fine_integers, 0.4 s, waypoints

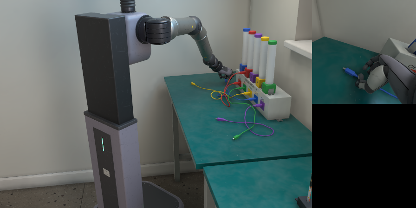R 680 -91 27, 42 29 -86, 56 -83 0, 7, tips 15 26 91, 15 54 92, 5 36 62, -8 34 56. Base. Camera -905 -1135 653, 64 67 -38, 70 -71 -5
68028,-9059,2726,-27589,-8542,-7595,695,1483,2555,9061,1480,5371,9178,521,3649,6231,-819,3367,5559,0,0,0

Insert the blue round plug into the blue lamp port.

69093,-8416,-155,-27554,-8520,-7666,727,1486,2543,9088,1474,5327,9174,516,3708,6189,-818,3357,5508,-1,-8,0
